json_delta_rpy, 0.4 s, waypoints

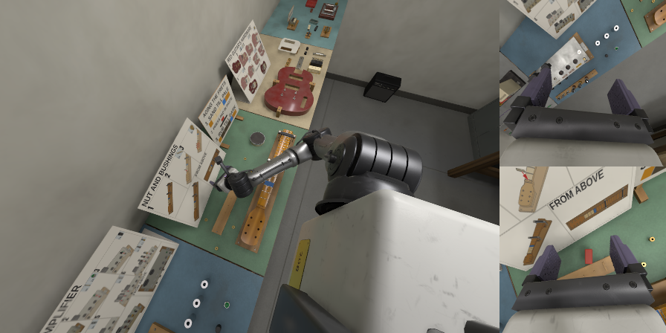R 404 -272 160, 69 -21 -70, -29 -96 0, 82. L 293 376 534, 25 -16 -95, -74 -67 -8, 94. Base. Head -69 66. Camera 182 -56 890, 15 -39 -91, -93 -36 0

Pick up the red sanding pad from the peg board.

{"right": {"position": {"x": -0.2, "y": 1.0, "z": -78.0}, "grip": 0.47}, "left": {"position": {"x": 0.0, "y": 0.3, "z": 0.2}}, "base": {"forward": 0.0, "left": -0.2, "turn_left": 0.0}, "head": {"pan": 0.1, "tilt": 0.0}}
